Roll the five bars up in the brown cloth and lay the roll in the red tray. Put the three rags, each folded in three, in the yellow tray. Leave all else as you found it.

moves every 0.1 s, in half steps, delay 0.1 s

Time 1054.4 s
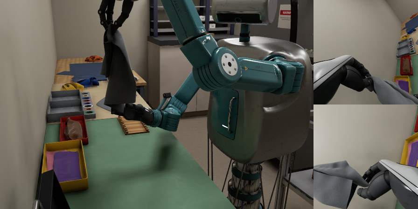C519 R471582486468450419405512530025t515526624i521566625m504566626e519617584 L466519475468593519581537455000t516460623i522446625m504447624e535544439

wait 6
Rt501506500i500496500m500494500
hold
Ri500496500m500494500
Rt500505500i500495500m500494500
Rt500504500m500494500
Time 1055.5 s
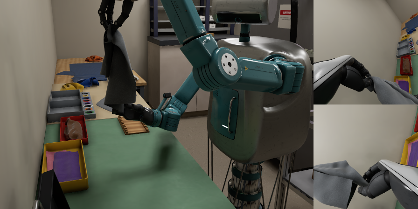C519 R471582486468450419405512530015t515532624i521563625m504561626e519617584 L466519475468593519581537455000t516460623i522446625m504447624e535544439

Rt500505500i500495500m500494500
Rt500505500i500495500m500494500
Rt500505500i500495500m500495500
Rt500505500i500495500m500496499
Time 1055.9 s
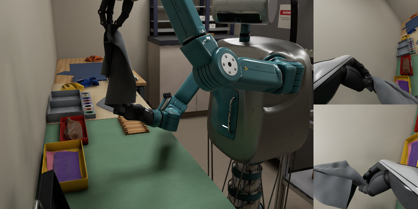C519 R471582486468450419405512530003t516537625i521557625m504554626e519617584 L466519475468593519581537455000t516460623i522446625m504447624e535544439

Rt500505500i500495500m500494499
Rt499506500i500494500
Rt500507499i500493498
Rt500506498i500495498
